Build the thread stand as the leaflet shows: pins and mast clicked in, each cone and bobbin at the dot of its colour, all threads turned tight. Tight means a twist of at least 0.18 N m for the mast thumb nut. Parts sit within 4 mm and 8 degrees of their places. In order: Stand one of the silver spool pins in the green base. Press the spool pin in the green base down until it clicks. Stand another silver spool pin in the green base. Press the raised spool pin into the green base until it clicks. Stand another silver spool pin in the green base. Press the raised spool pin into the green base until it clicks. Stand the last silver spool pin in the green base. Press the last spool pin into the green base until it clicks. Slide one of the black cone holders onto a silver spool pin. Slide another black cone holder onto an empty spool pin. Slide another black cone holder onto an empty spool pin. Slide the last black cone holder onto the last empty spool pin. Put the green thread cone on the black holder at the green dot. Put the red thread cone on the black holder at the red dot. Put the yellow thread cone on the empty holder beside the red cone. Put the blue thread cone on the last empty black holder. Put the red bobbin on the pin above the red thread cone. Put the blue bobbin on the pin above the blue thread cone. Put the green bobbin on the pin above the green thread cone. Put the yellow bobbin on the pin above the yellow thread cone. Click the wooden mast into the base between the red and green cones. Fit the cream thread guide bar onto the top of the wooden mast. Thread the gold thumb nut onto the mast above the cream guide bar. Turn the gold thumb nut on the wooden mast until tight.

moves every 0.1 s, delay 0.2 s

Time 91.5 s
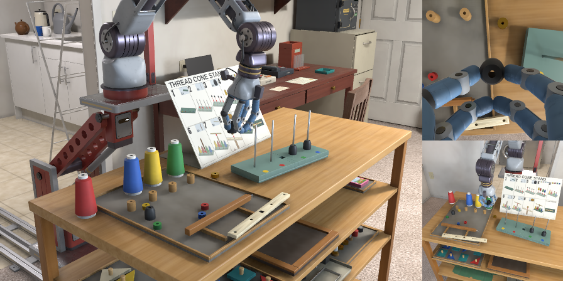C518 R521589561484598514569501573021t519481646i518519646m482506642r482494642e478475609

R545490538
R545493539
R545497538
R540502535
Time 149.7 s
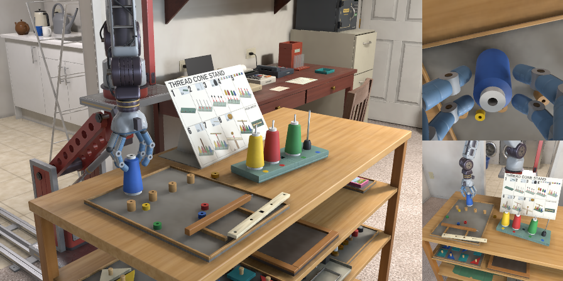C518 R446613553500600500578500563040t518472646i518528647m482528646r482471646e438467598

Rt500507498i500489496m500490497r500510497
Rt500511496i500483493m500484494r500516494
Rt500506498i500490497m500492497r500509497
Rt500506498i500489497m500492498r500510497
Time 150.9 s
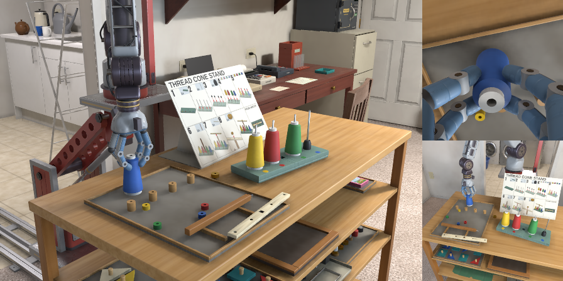C518 R446612553500600500578500563020t519481646i518518646m482517645r482481646e437467599

R523456512t500510496i500483493m500486494r500516493
R531458517t500512495i500481492m500484493r500518492
R538463521t500514494i500478490m500481492r500520491
R541467523
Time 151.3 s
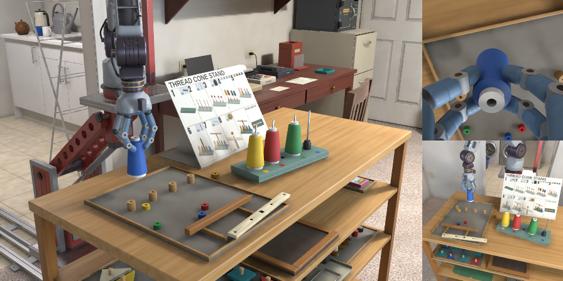C518 R451599556500600500578500562020t519481646i518518646m482517645r482481645e439458609

R545472525r500520492
R546474525
R547477525t499513495
R547479526
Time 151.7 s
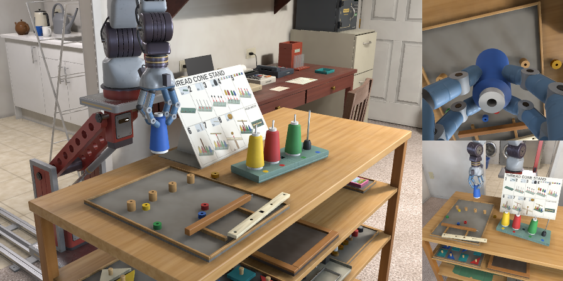C518 R467585564499600500578500563019t519482645i518518645m482516645r482482645e444451622

R548481527
R549482527
R549484526
R549485527
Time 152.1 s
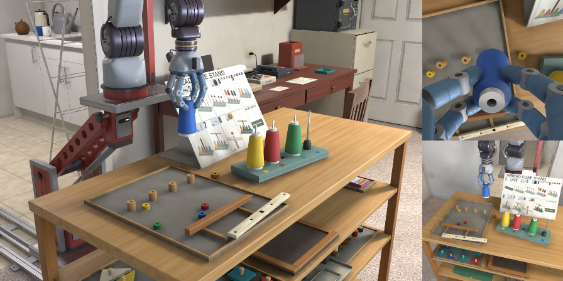C518 R486576574499600500578501563019t519482645i518518645m482516645r482482645e450448632

R550487527
R550488527
R550489527
R550489528
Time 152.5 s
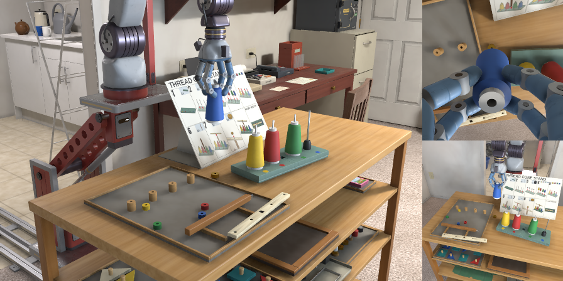C518 R506570585499600500578501563019t518482645i518518645m482516645r482482645e456447638

R550490528
R550492528
R551493528
R551494528
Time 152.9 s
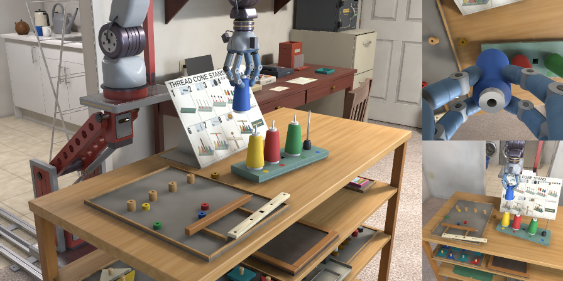C518 R524566594499600500578501563019t518482645i518518645m482516645r482482645e465449642

R551495527
R550497528
R551498528
R551500528
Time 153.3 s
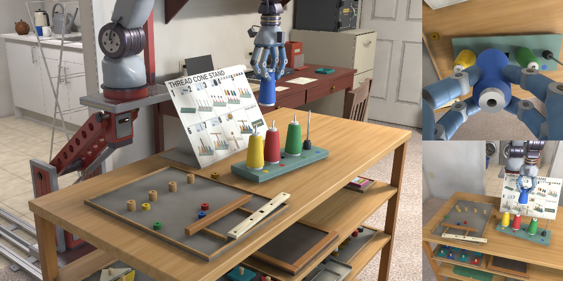C518 R547563606499600500578501563019t518482645i518518645m482516645r482482645e475454645

R551503527
R549507527
R543511524500499499500
R534515519
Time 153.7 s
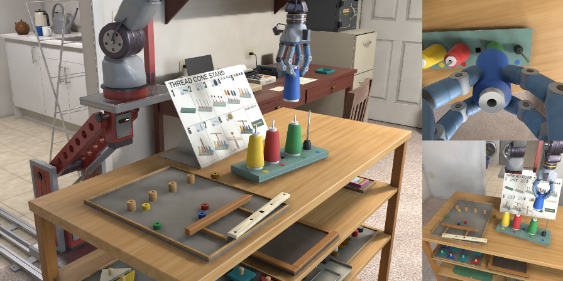C518 R568564617499600500578501563019t518482645i518518645m482516645r482482645e488461647

R520515511
R509514505
R502507501
hold
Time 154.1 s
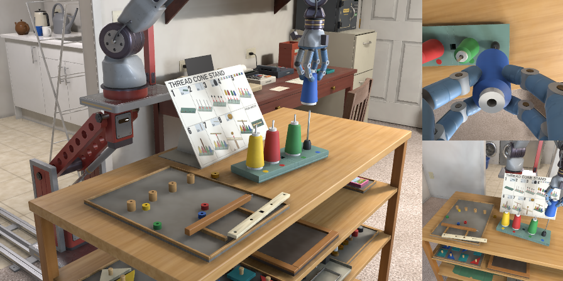C518 R582569624499600500577501563019t518482645i518518645m482516645r482482645e499470650

hold
hold
hold
R500507500
R501516501
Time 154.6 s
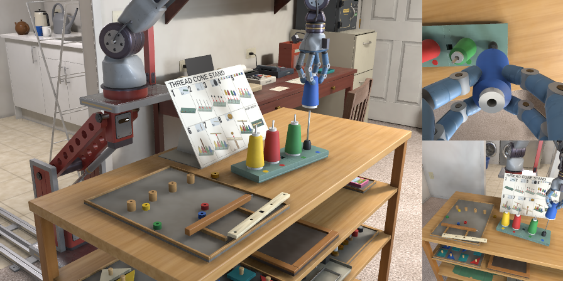C518 R583571624500600500577500563019t518482645i518518645m482516645r482482645e500471649

R500529501
R500538501499500500500
R500545500
R500547500
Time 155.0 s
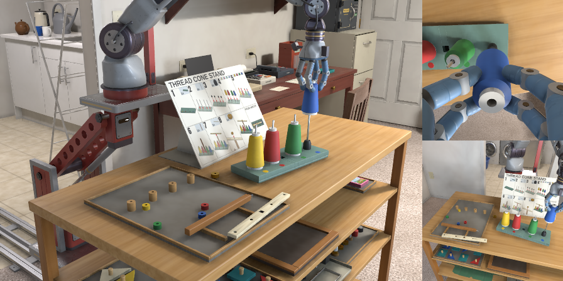C518 R583579625499600500577501563019t518482645i518518645m482516645r482482645e501473649

R499545500
R499541501
R500534501
R500527500
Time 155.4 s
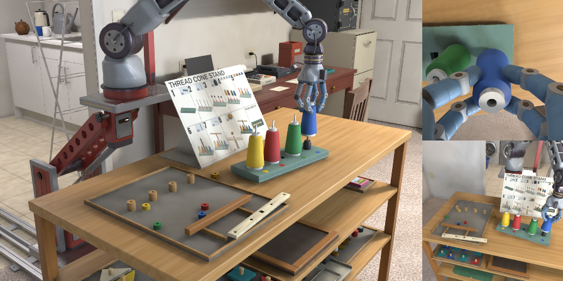C518 R583597625499600499577501563019t518482645i518517645m482516645r482482645e507481648

R500518500
R500511500
R500504500
hold
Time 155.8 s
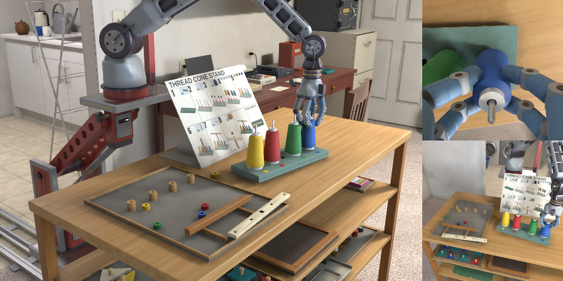C518 R583607625499600499577501563019t518482645i518517645m482516645r482482645e511486647

hold
Rt500510497i500484494m500486495r500515495
Rt500503499i500494498m500495498r500505498
Rt500499500i500501500m500501500r500500499
Rr500499500
hold
Rt500499500i500501500m500501500
Rt500497500i500503500m500503500r500498500
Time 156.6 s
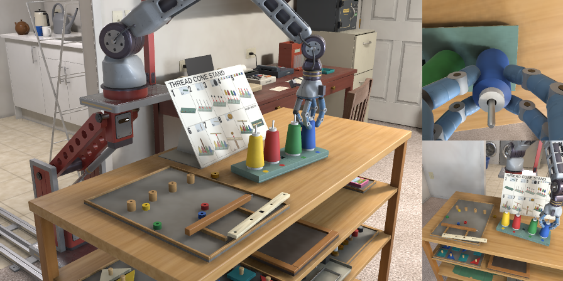C518 R583608625499600499577501563023t519480646i518519646m482518645r482479645e511487646

Rt500492500i500509500m500509500r500492500
Rt500491501i500510501m500512501r500489501
Ri500507501m500508501r500493501
hold
hold
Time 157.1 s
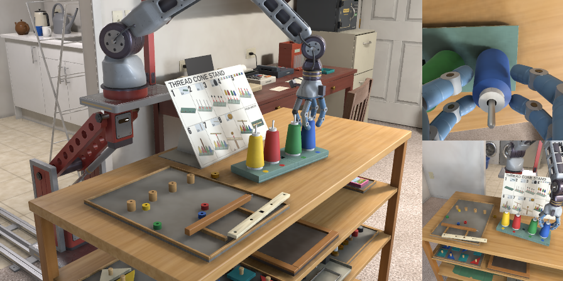C518 R583608625499600499577501563040t519472646i518528646m482528646r482471646e511487646

R500499500
R500493500
R500485500t500502500i500498500m500499500r500501500
R500471500t500505500i500495500m500496500r500505500
R500461500t500505500
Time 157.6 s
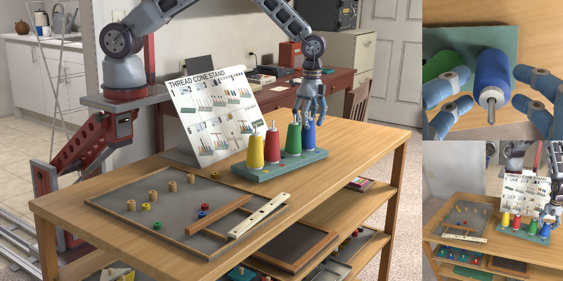C518 R583606625499600499577501563043t519470647i518529647m482529646r482470646e511486647

R498460498t500505500i500495500m500496500r500505500
R495468493t500505500i500495500m500496500r500505500
R486476481500498499500m500496500r500504500
R476482469499497499500t500503499i500496499m500496499r500504499
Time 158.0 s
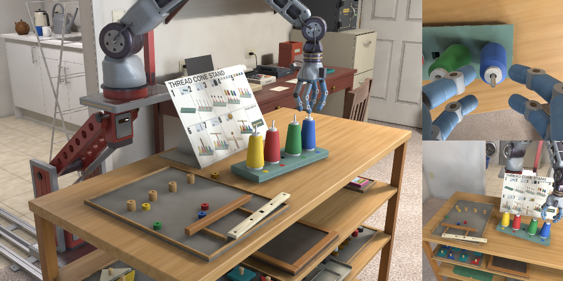C518 R582592624500600499577501563031t519476647i518524647m482525646r482475646e506479648

R467489459498496499500t500511497i500485495m500485496r500515496
R464495455498496499500t500499500i500500501m500499500r500501500
R462498453498495498500t500497501i500504501
R463500453498495498500i500507502m500506502
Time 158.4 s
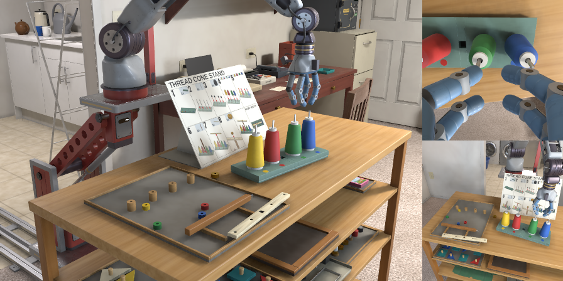C518 R572586612501600497575501567013t519485645i518514644m482516644r482485645e499472644

R463502454498496498500
R463504454498496499500m500501501
R462506454498496499500
R463508453498495499500
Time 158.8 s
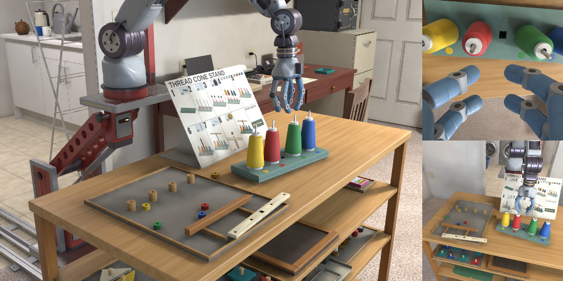C518 R557586593505600496570500571025t519480646i518520646m482521646r482480646e489467636

R463508453498495498500
R463509454498495498500
R463511454498496498500
R463513454498496498500
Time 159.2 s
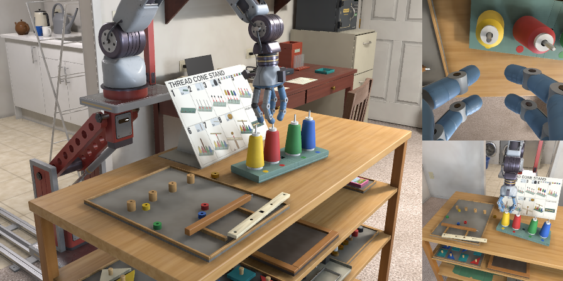C518 R541589575508600494565500576025t519479646i518520646m482521647r482480646e482466626

R463513454498496498500
R464515455498496498500
R465517455498496498500
R465519456498496498500
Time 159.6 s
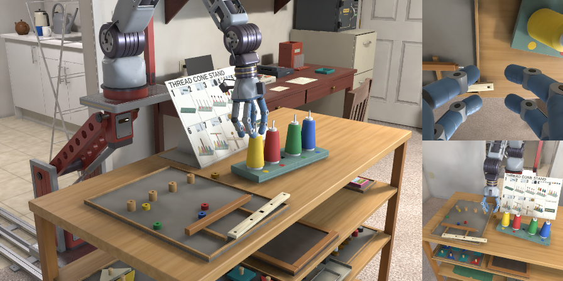C518 R526594557511599492561500579025t519479646i518520646m482521647r482480646e474467616

R465521456498496498500
R466524457498496498500
R467529459498496498500
R470533463499496498500
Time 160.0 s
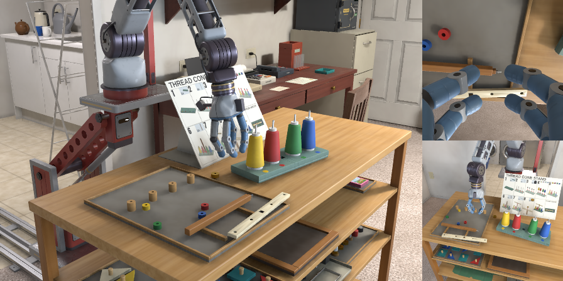C518 R514601541514599491557499582025t519479646i518520646m482521647r482480646e468473604

R476536471499497499500
R484536480499498499500
R492528490
R496519496
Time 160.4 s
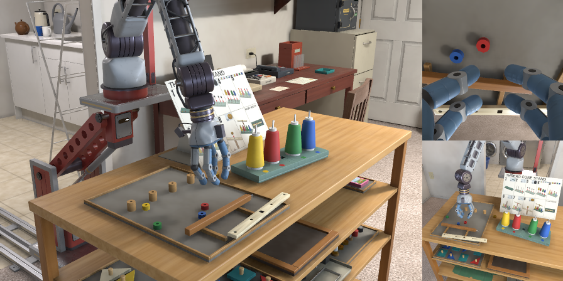C518 R501615526517598490552499586025t519479646i518520646m482521647r482480646e462484592

R499509499
hold
hold
hold
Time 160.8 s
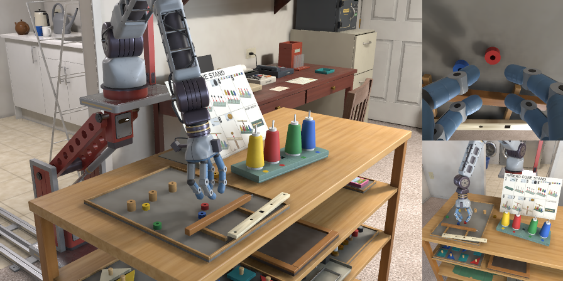C518 R499622524518598490551499586025t519479646i518520646m482521647r482480646e462490588

hold
R501504500
R501509500
R501516500
R500519500
R500518500
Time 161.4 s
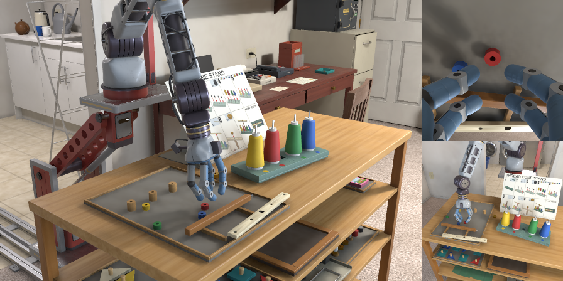C518 R499624524518598490551499586025t519479646i518520646m482521647r482480646e462491587

R500513500
R500506500
hold
hold
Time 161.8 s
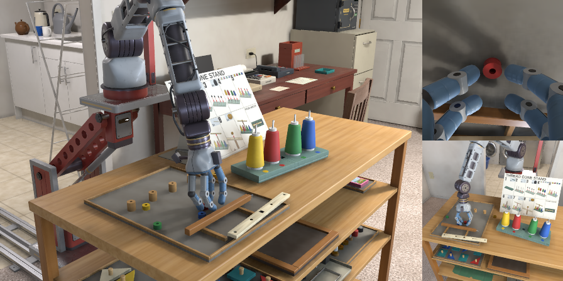C518 R499631524518598490551499586025t519479646i518520646m482521647r482480646e463496585

Rt500501500i500499500m500498500r500501500
Rt500505500i500496500m500495500r500504500
Rm500495500
Rt500505500i500496500m500495500r500504500
Ri500496500m500496500r500504500
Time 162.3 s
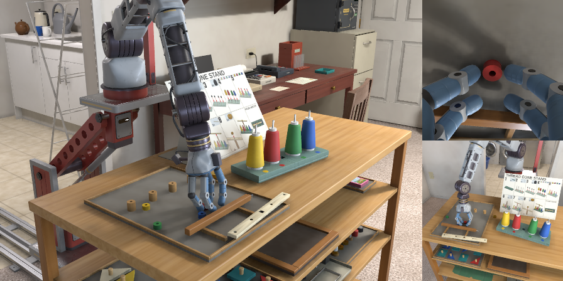C518 R499631524518598490551499586022t519481646i518519646m482519647r482481646e464496585

Rt500503499i500495498m500495498r500504499
Rt500507496i500488495m500490495r500509496
Rt500511495i500483493m500486493r500513494
Ri500485494m500489495
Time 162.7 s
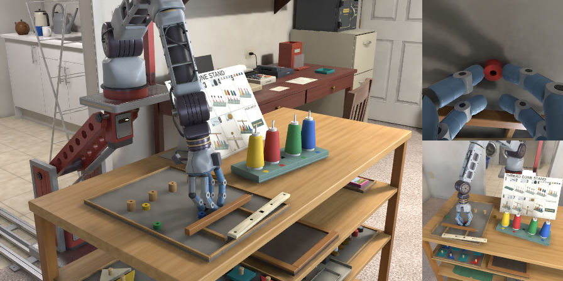C518 R499631524518598490551499586017t519484647i518517647m482514646r482486646e464496585

Rt500511496i500485494
Rm500494498r500506498
hold
hold
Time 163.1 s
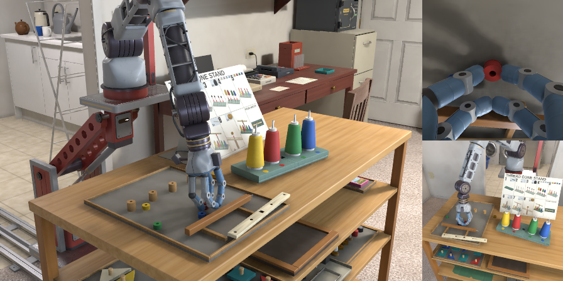C518 R499631524518598490551499586014t519485646i518515646m482505642r482493643e464496585

R500493500
R501484501
R504469505
R509459511
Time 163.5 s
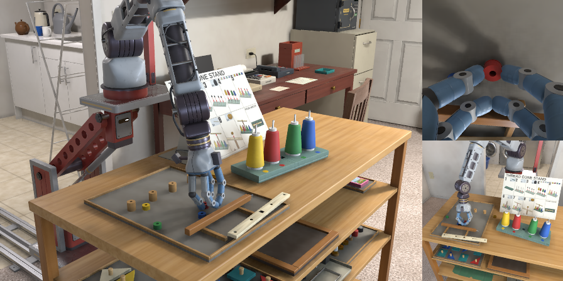C518 R499630524518598490551500586014t519485646i518516646m482505643r482493643e463496585

R516453520
R522456528
R528460535
R530465538
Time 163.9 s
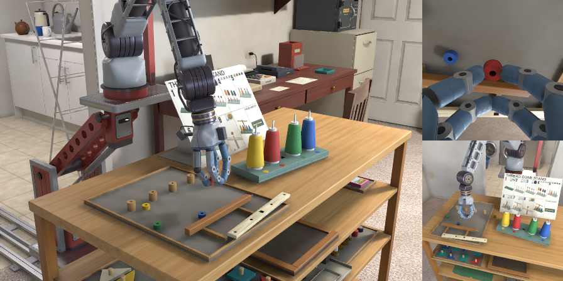C518 R504614530518598490552500586014t519485646i518516646m482505643r482493643e463484592

R532469540
R533472542
R534475543
R534477544
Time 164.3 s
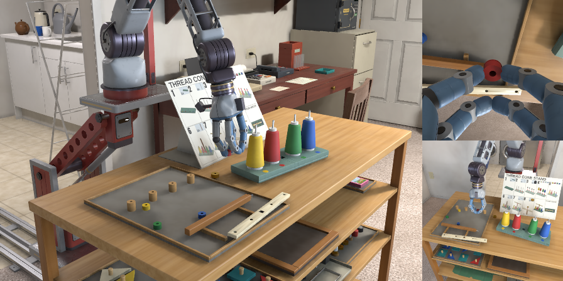C518 R516600545518598489552500586014t519485646i518516646m482505643r482493643e467472605

R535480544
R535482545
R536485546
R536487546
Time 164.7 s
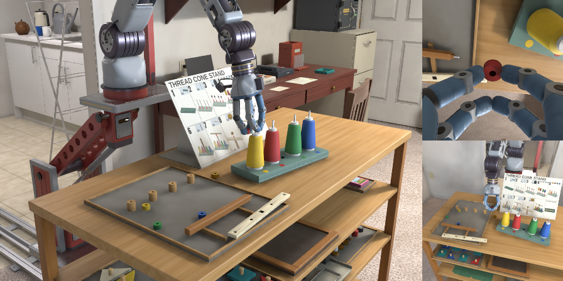C518 R531591562517598489552500586014t519485646i518516646m482505643r482493643e472465618

R537490547
R536493545
R532498541
R526503533
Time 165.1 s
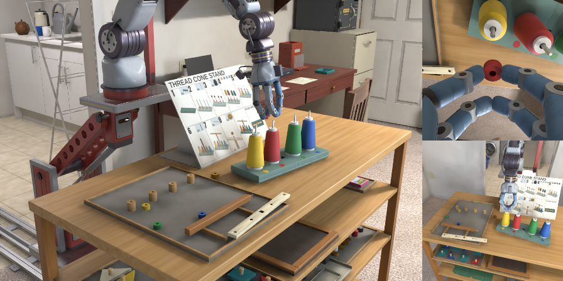C518 R546586580517598489552500586014t519485646i518516646m482505643r482493643e478461629

R517508521
R509510510
R502508503
hold
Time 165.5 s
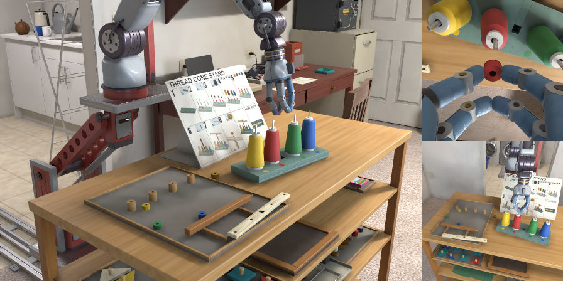C518 R555587592517598489552500586014t519485646i518516646m482505643r482493643e483462635

hold
hold
R497501502
R493503504
R492505504499500500500
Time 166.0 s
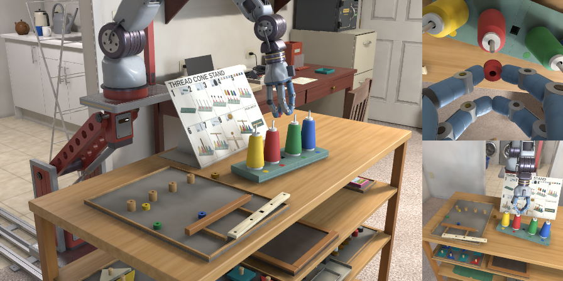C518 R555589592517598490551500586014t519485646i518516646m482505643r482493643e485463635

R494505503
R497504502
R499503501500500501500
R500504500
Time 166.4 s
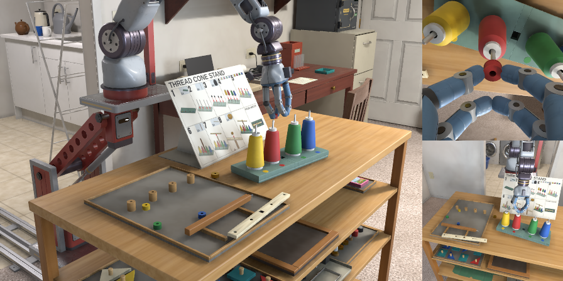C518 R553590594517598489551501586014t519485646i518516646m482505643r482493643e484462636

R500505500
R500505500
R500505500
R500504500
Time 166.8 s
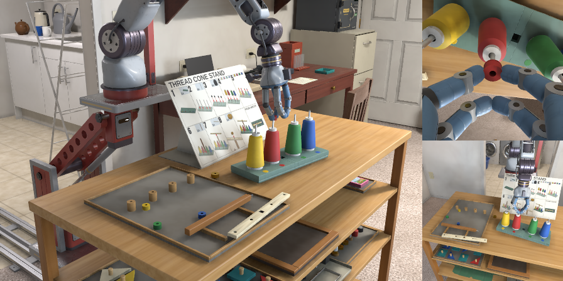C518 R552592594517598489551501586014t519485646i518516646m482505643r482493643e485463635

hold
hold
hold
R500503500
